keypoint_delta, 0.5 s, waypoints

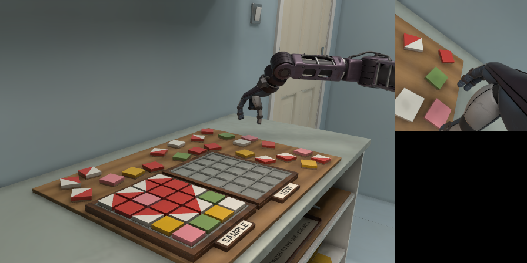R 177 276 1145, 0 100 0, -65 0 76, 63, tips 13 1 105, 20 75 105, 5 78 105, -8 34 56, -18 33 50. Base. Camera 360, 1 27 96, 100 -4 0

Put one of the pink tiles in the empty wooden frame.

R502541502494499505505499494t500505500i500499500m500495500r500499500l501499500
